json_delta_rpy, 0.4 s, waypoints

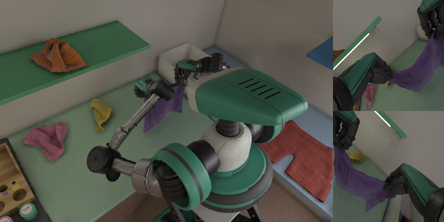R 447 -166 283, 26 6 -96, 94 21 27, 0, tips 16 38 125, 21 52 126, 4 52 126, -13 47 121, -27 49 110. L 447 17 283, 26 -6 -96, -94 20 -27, 0, tips 13 -38 125, 20 -52 126, 3 -49 127, -13 -47 121, -28 -49 109. Base. Camera -160 515 1015, 48 -50 -72, -65 -76 9

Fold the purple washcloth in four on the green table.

{"right": {"position": {"x": 15.5, "y": -6.1, "z": -18.7}, "rotation": {"roll": 0.0, "pitch": -0.3, "yaw": 0.2}, "thumb": {"thumb_x": 0.5, "thumb_y": 22.2, "thumb_z": -9.0}, "index": {"index_x": -1.0, "index_y": -12.7, "index_z": -4.9}, "middle": {"middle_x": 0.5, "middle_y": -6.4, "middle_z": -3.1}, "ring": {"ring_x": 0.0, "ring_y": -0.1, "ring_z": -0.1}, "little": {"little_x": -0.4, "little_y": 0.5, "little_z": 0.0}}, "left": {"position": {"x": 15.8, "y": 2.0, "z": -18.4}, "thumb": {"thumb_x": 3.1, "thumb_y": -23.0, "thumb_z": -8.6}, "index": {"index_x": 0.4, "index_y": 10.9, "index_z": -4.1}, "middle": {"middle_x": 1.2, "middle_y": 7.1, "middle_z": -3.5}, "little": {"little_x": 0.0, "little_y": -0.5, "little_z": -0.1}}, "base": {"forward": 0.2, "left": -0.2, "turn_left": 0.0}}
